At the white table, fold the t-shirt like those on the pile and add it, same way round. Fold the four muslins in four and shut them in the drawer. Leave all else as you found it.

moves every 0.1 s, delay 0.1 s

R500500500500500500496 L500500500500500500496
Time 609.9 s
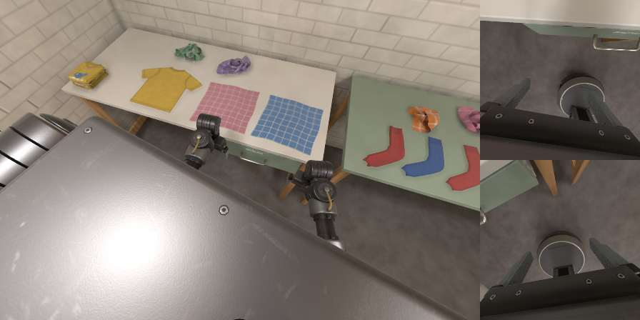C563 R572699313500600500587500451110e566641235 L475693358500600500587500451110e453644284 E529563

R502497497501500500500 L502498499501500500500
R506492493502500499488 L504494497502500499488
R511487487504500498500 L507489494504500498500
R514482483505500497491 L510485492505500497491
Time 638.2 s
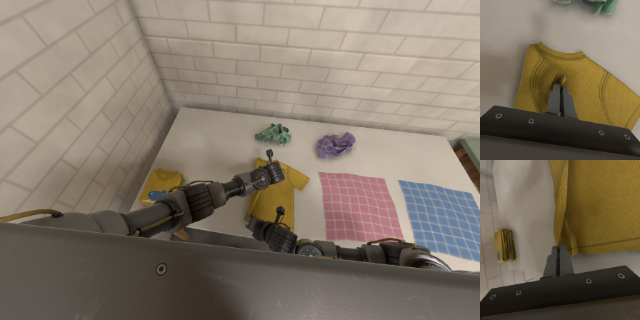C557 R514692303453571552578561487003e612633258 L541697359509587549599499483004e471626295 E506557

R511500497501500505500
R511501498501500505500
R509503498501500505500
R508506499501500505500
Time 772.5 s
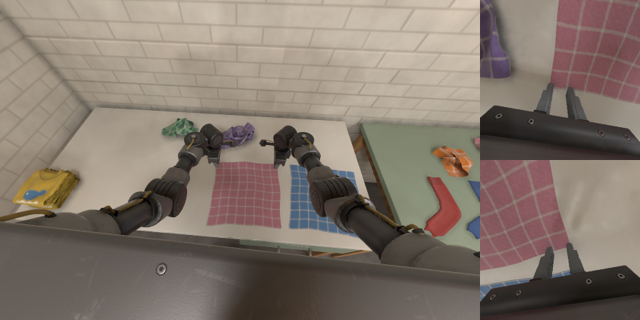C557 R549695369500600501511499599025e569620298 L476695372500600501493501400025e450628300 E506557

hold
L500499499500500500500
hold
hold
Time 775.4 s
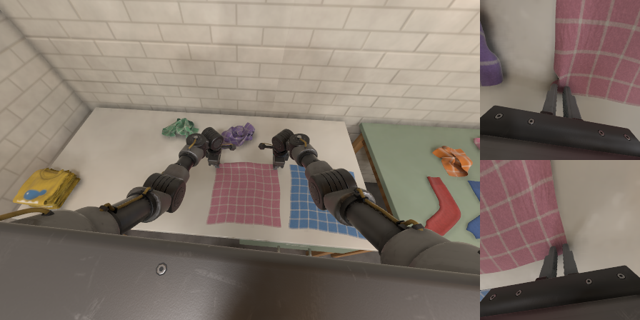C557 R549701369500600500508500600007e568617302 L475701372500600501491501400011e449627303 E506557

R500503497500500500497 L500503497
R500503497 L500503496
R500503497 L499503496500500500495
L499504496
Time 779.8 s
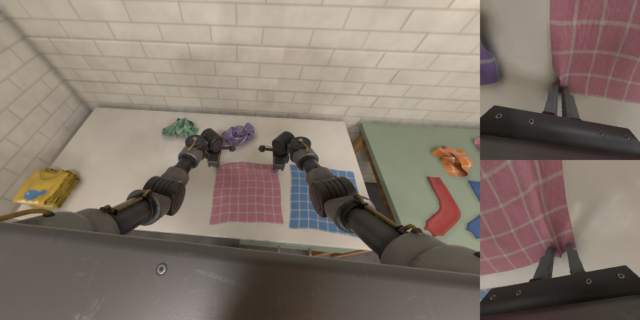C557 R549701366500600500509500600025e569620299 L475701370500600501491501400009e448628302 E506557

hold
R501503499499500500496
hold
R500504499499500500495
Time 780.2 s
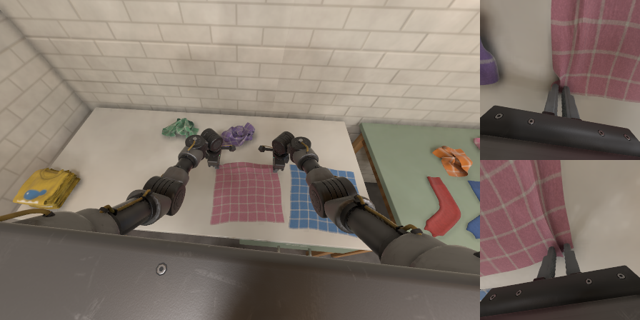C557 R549701366500600500508500600017e569621298 L475701370500600501491501400009e448628302 E506557

hold
R500504499500501500496
hold
R500504499499500500497
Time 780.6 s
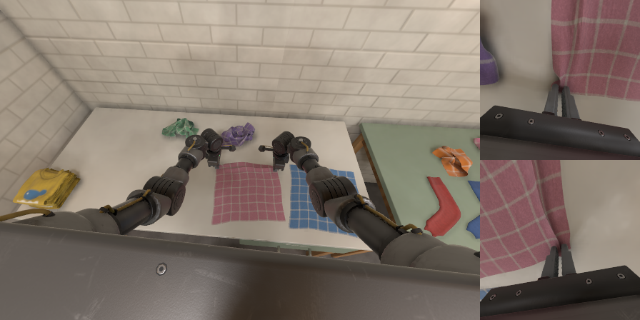C557 R549701366500600500509500600008e569621299 L475701370500600501491501400009e448628302 E506557

hold
R500503500
hold
R500504500
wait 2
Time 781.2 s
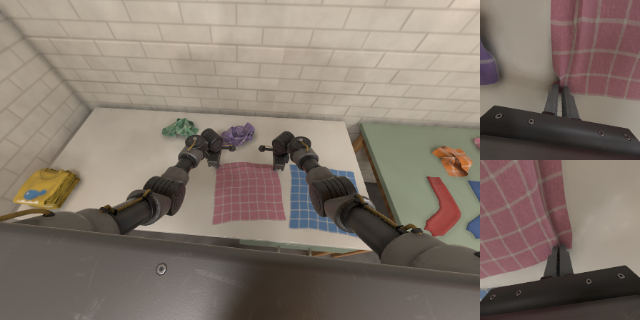C557 R549701366500600499509501600002e569620299 L475701370500600501491501400009e448628302 E506557

R500503500
hold
hold
hold
R500504500
hold
hold
R500503500
hold
hold
hold
R500504500
hold
hold
R500503500
hold
hold
hold
R500504500
hold
hold
R500503500
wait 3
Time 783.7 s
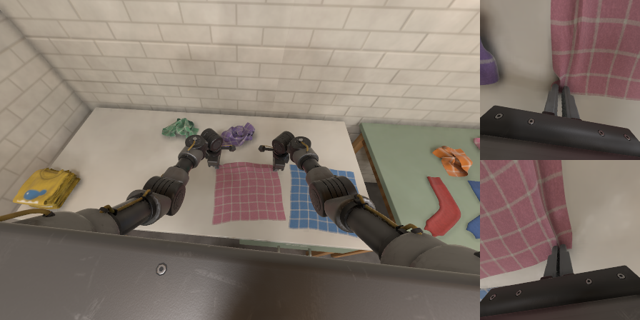C557 R549701366500600499509501600002e569620299 L475701370500600501491501400009e448628302 E506557

R500504500
hold
hold
R500503500
hold
hold
hold
R500504500
hold
hold
R500503500
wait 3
R500504500
hold
hold
R500503500
hold
hold
R500504500
hold
hold
R500503500
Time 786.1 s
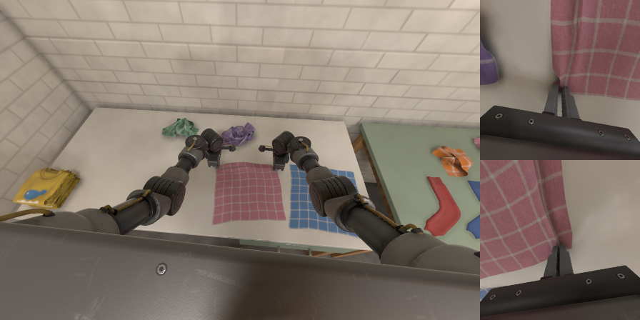C557 R549701366500600499509501600002e569620299 L475701370500600501491501400009e448628302 E506557

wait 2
R500500499501500500500 L500499499
R500496499502500500500 L500493498501500500500
R500490498503500500500 L500486497503499500500
R500486498504499500500 L500483495504499500500
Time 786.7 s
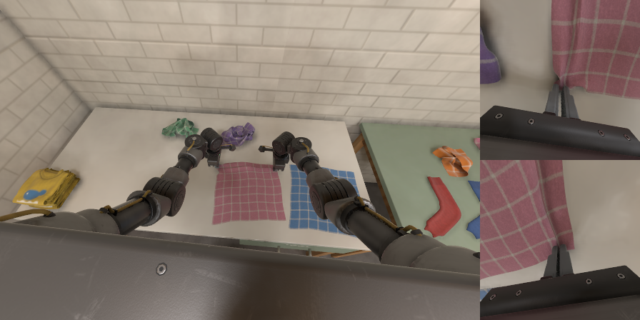C557 R549700365500600501508499600002e569623295 L475699370500600502491502400003e448630298 E506557

R501484496504499499500 L500479494504499500495
R501484495505499499500 L500478492504499500500
R500484493505499500500 L501478491505499500500
R500485492506499500500 L501478490506499500500
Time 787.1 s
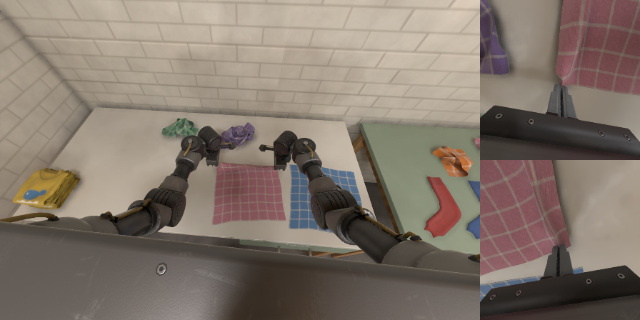C557 R549694364500600507507493600002e570627290 L475691367501600507492507401002e449633293 E506557

R500485491506499500500 L500479487506499500500
R500486489506499500500 L500480484506499500500
R500487487507499500500 L501482483506499500500
R500488487507499500500 L501484482506499500500
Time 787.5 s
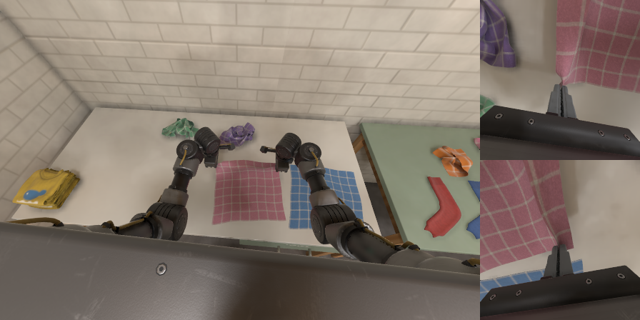C557 R549688360500599515506485599002e570633281 L475682362501599516494516401002e451638284 E506557

R501490487506499499500 L501487481506499500500
R500492486506499499500 L501489481507499500500
R500494485506499500500 L500490480507498500500
R500494484507499500500 L500491479506498500500
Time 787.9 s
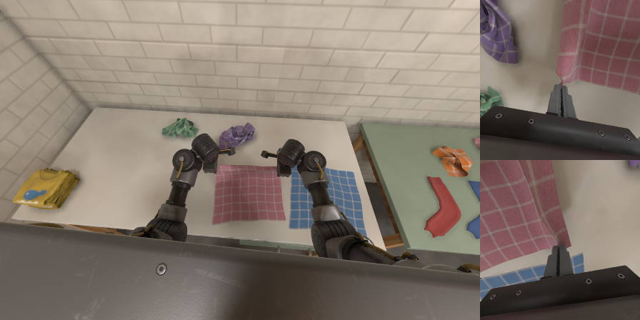C557 R549683354501597525504475597002e571638272 L476676355500597525495525403002e450641274 E506557

R501494484507499500500 L501492477506499500500
R501495483507499500500 L501493477507499500500
R501496483506499500500 L501494477507499500500
R500497483506499500500 L500496477506499500500
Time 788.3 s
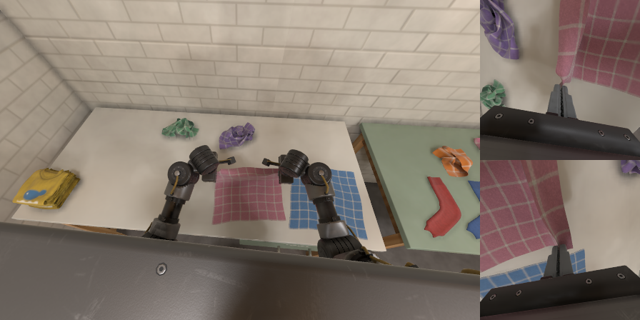C557 R550680347500593536503464593002e577642260 L476672344499593536497536407002e441645262 E506557

R500499484506499500500 L500498477506499499500
R501501484506498499500 L501500477506499499500
R501502484506498499500 L502502477506499500500
R500503484506499500500 L502504477505499500500
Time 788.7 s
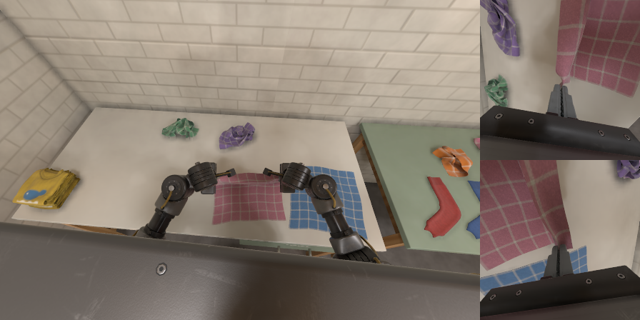C557 R550680340500590544500456590002e592641254 L477671334499590544499544410002e426644260 E506557

R500504484506499501500 L501506478505499499500
R500505483506499501500 L501508477505499499500
R499506483506499500500 L501509478505499500500
R500508484505499500500 L501510479505499500500
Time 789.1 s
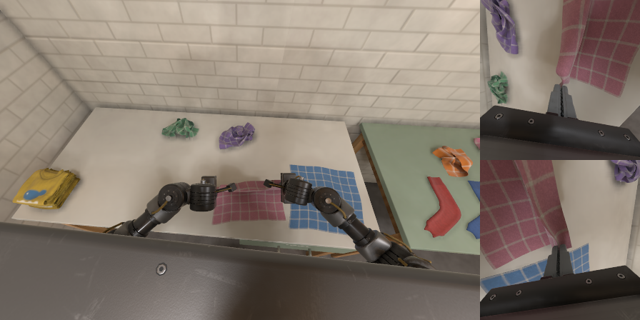C557 R550681334499586551500449586002e608635257 L477673326499586550501551414002e413640266 E506557

R501509485505498500500 L500511480504499500500
R501510485504498500500 L500512481504499500500
R501511485503499500500 L501514482504499500500
R500513484503500500500 L500517483503500500500
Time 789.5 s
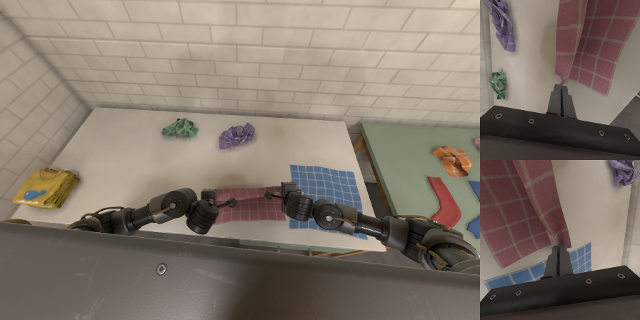C557 R550684328499582557498443582002e622621270 L477677316498583556502556417002e407634278 E506557

R500514486503499500500 L501519484502500500500
R501515488503499500500 L500520485503499500500
R501515490 L500521487
R501514491501500500500 L501521488
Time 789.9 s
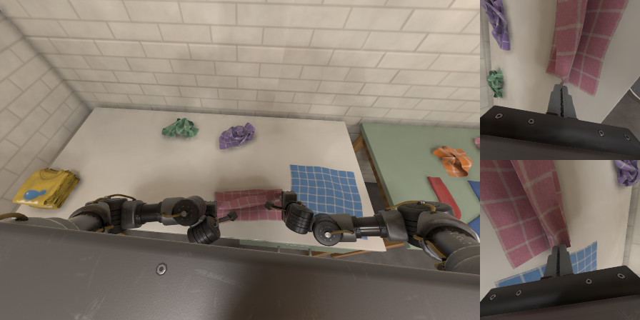C557 R550691322498579561498439579002e620617280 L477686309498579561502561421002e413630290 E506557

R500513492 L501520490500500500500
R499511493 L500519492
R500509495 L500517494
R500508497 L500513496
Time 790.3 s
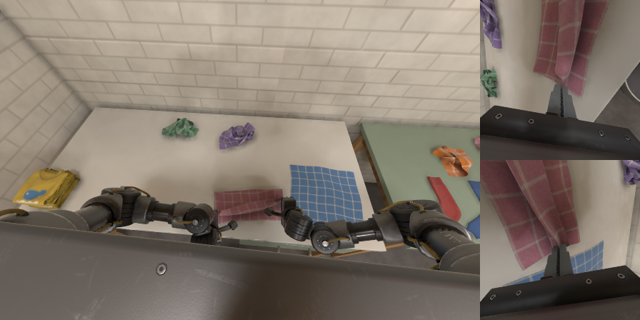C557 R550695319498579561497439579002e618619280 L477693306498579561502561421002e418629295 E506557

L500507498
hold
hold
hold
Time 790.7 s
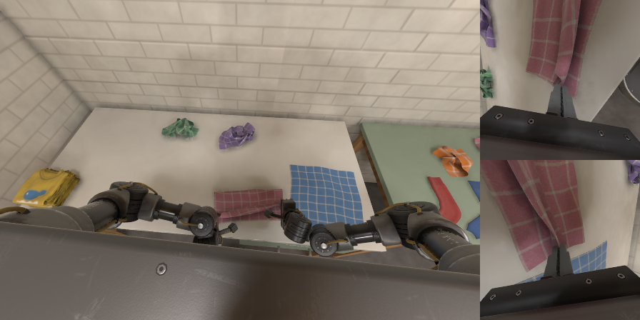C557 R550697318498579561497439579002e617619279 L478697304498579561502561421002e421629297 E506557

R500500500
R500500500501500500500
R500500500501500500508 L500499500500500500510
R500499500 L500499500501500500508
R499498501499500500520 L500498501500499500519
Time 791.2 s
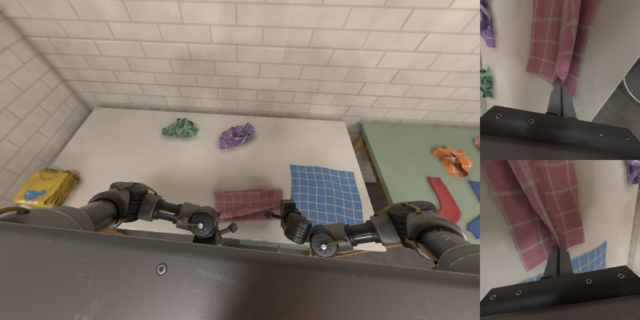C557 R550697318498579562498438579002e617620280 L478697304498579561502561421003e421629297 E506557

R499497501497500500500 L500497501497499500500
R499497501494500500500 L499497501494500500500
R500498499491500499500 L500498499491500499500
R500500497489500499500 L500500498490500499500
